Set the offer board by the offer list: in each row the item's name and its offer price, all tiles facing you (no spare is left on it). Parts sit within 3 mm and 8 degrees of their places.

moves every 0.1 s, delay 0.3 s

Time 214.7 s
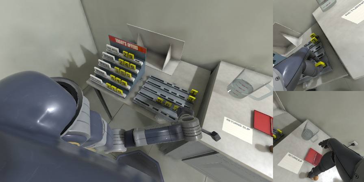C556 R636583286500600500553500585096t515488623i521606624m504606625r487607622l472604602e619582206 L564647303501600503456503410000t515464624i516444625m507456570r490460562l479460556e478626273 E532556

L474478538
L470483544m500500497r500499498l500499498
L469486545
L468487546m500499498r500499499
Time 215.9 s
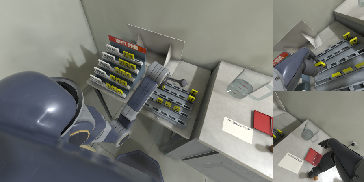C556 R636583286500600500553500585096t515488623i521606624m504606625r487607622l472604602e619582205 L533623351501600503456503410000t515464624i516444625m507455563r490458556l478458551e481623284 E532556

L468487545
L468487546
L469488545
L472489540
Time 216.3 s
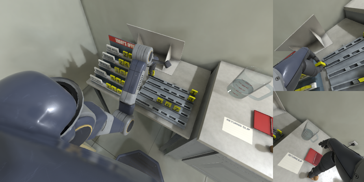C556 R636583286500600500553500585096t515488623i521606624m504606625r487607622l472604602e619582205 L520618371501600502456503410000t515464624i516444625m507455563r490458556l478458551e485618296 E532556

L476491534
L481495527
L485499520
L490503513
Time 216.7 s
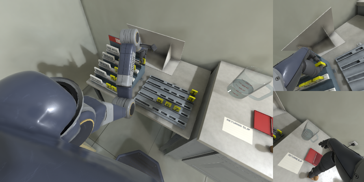C556 R636583286500600500553500585096t515488623i521606624m504606625r487607622l472604602e619582205 L507613390501600502456502410000t515464624i516444625m507455563r490458556l478458551e484611309 E532556

L495506506
L498504502
hold
hold
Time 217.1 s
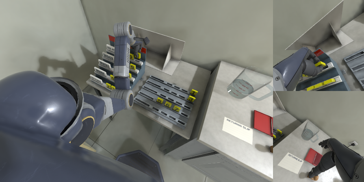C556 R636583286500600500553500585096t515488623i521606624m504606625r487607622l472604602e619582205 L502614398501600502456503410000t515464624i516444625m507455563r490458556l478458551e483608313 E532556

L499504500499500501500
L498509500498500502500
L498510500
L499509500
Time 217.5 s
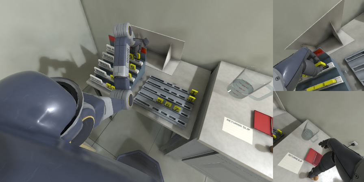C556 R636583286500600500553500585096t515488623i521606624m504606625r487607622l472604602e619582205 L502615399501600502456502410000t515464624i516444625m507455563r490458556l478458551e483608313 E532556

L499508499
L499510499
L500507500
L499504500
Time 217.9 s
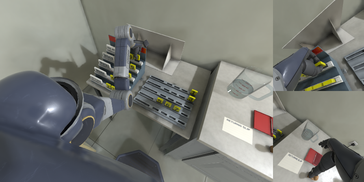C556 R636583286500600500553500585096t515488623i521606624m504606625r487607622l472604602e619582205 L502619399499600501456500410000t516464624i516444625m507455563r490458556l478458551e482610312 E532556

L499502499
hold
hold
Lt501492498i501508498r500499500
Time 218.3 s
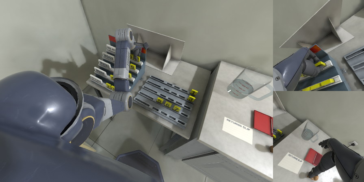C556 R636583286500600500553500585096t515488623i521606624m504606625r487607622l472604602e619582205 L502621399499600501456501410000t515464624i516444625m507455563r490458556l478458551e482610311 E532556

L499500499t500497499i500503499
Lt500501500i500499500r500501500
L499498500t500502500i500498500r500501500
L499492500t500503500i500497500
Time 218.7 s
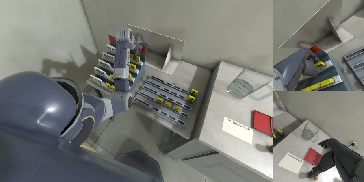C556 R636583286500600500553500585096t515488623i521606624m504606625r487607622l472604602e619582205 L502621399499600501456501410000t515465624i516444626m507455563r490457556l478458551e482610311 E532556

L499484498t500504500i499496500
L501474494t500504500i499494500m500502503r500500503l500501504
L505468488m500501504r500501504l500501503
L512472473m500501507r500501507l501502506
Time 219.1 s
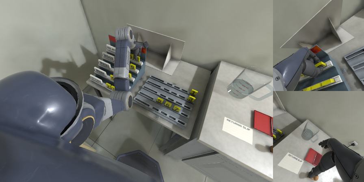C556 R636583286500600500553500585096t515488623i521606624m504606625r487607622l472604602e619582205 L502618399499600501456500410005t515468624i516441625m507455563r490458556l478458551e483609312 E532556

L519479459m500500504l500501503
L522486452r499500504l500500503
L523490451m499500502l500500502
L524492450r500500502l501501502
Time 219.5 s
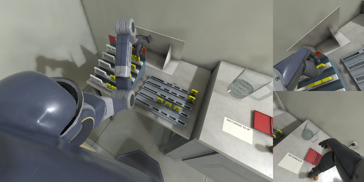C556 R636583286500600500553500585096t515488623i521606624m504606625r487607622l472604602e619582205 L507607388500600501456501410010t515471624i515436625m507456570r491459563l478461557e486609311 E532556

L523492450m500500502l501500501
L523492450m500500502l501500501
L524492450m500500502
L524492450m500500502
